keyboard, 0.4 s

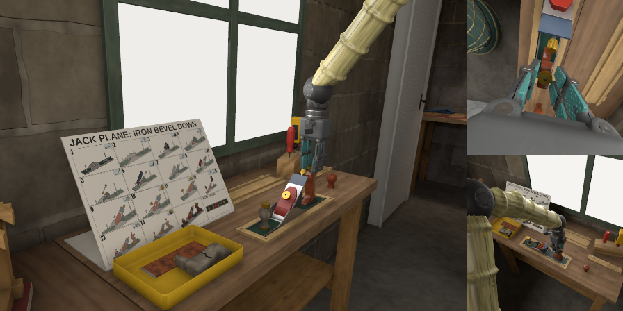R 254 293 1026, 1 100 0, -71 1 71, 30. Base. Camera 426, 1 26 97, 100 -3 0

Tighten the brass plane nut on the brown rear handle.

> q48
